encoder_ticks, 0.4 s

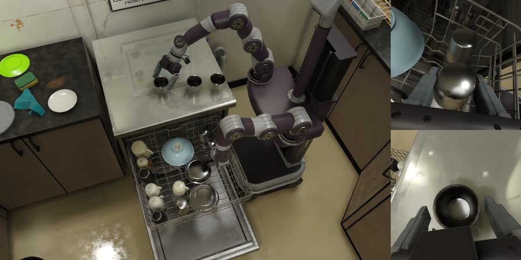R joints 15 28 -10 108 47 32 -75, 569 -238 918, 56 25 -79, 41 -91 0, 94. L joints -3 84 -27 125 -87 -49 -168, 396 3 599, -1 -75 -66, -97 -15 18, 59. Torso joints 520. Base. Camera 753 857 2241, -16 -50 -85, -95 31 0
2222,2361,1939,3273,2582,2414,1192,94,2013,3001,1741,3465,1063,1493,140,59,520,0,0,2048

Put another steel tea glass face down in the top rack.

2213,2384,1948,3261,2610,2394,1167,56,2015,3039,1748,3423,1062,1494,133,49,520,0,0,2048
